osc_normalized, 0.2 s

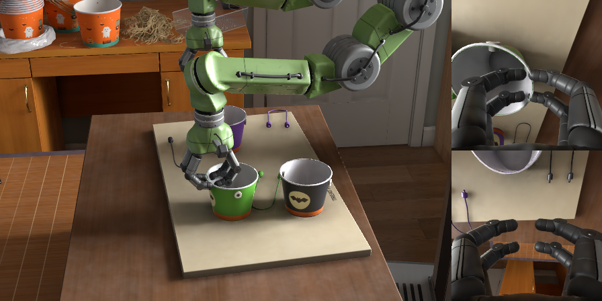R 599 -17 144, -1 4 -100, 96 29 0, 22, tips 18 -19 131, 18 19 130, -18 19 130, -18 -19 130. L 527 407 93, 0 0 -100, 91 42 0, 2, tips 18 9 130, 18 -9 131, -18 -9 131, -18 10 131. Base. Camera 326 1742 924, 11 -87 -49, -99 -12 -1

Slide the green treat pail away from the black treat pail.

[0.000, 0.000, 0.000, 0.000, 0.000, 0.000, 0.66, 0.000, 0.000, 0.000, 0.000, 0.000, 0.000, 0.000, 0.000, 0.000, 0.000, 0.000, 0.000, 0.020, 0.016, 0.000, 0.000, 0.000, 0.000, 1.00, 0.000, -0.032, -0.024, 0.000, 0.040, -0.031, 0.000, 0.041, -0.033, 0.000, -0.037, -0.032, 0.000, 0.000, 0.000]
